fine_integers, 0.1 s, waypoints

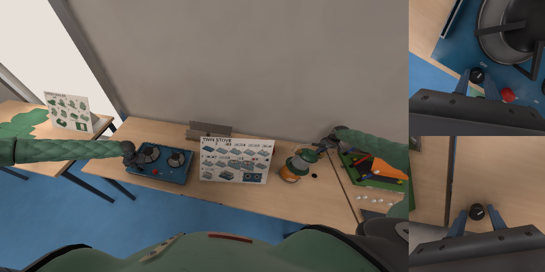R 660 -905 17, -1 0 -100, -18 98 0, 48. L 583 370 71, 0 -1 -100, 11 -99 1, 31. Base. Head -4 49. Camera 140 -8 860, 65 -4 -75, -7 -100 0
66004,-90451,1653,2761,-31240,-34,4783,58324,37037,7132,31305,1794,-37,3072,0,0,0,-678,8477

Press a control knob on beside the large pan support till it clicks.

66003,-90451,1680,2961,-31252,75,4714,58285,37033,6285,31275,1927,9,2110,4,-5,-10,-636,8398
